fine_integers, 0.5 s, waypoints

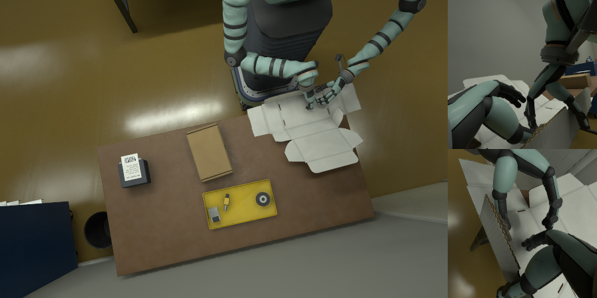R 392 -3 745, -22 -10 -97, 89 38 -24, 78, tips 14 -3 104, 18 86 105, 3 88 105. L 410 49 785, 6 -78 -62, -80 33 -50, 51, tips 12 -8 104, 18 -72 106, 3 -72 105. Base. Camera 706 -438 1975, -13 3 -99, 22 97 0
39191,-271,74503,-16488,-25042,3106,7763,1413,-326,10390,1780,8621,10514,320,8773,10512,40981,4938,78488,11847,-22697,11396,5107,1185,-820,10443,1775,-7184,10556,327,-7189,10540,0,0,0

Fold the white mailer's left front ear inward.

39199,-372,73722,-16280,-24867,3428,7812,1284,-201,10389,1779,8618,10515,437,9020,10532,43858,10518,78766,12298,-22687,13368,5301,1385,-620,10443,1812,-7157,10562,329,-7205,10543,1,-10,1
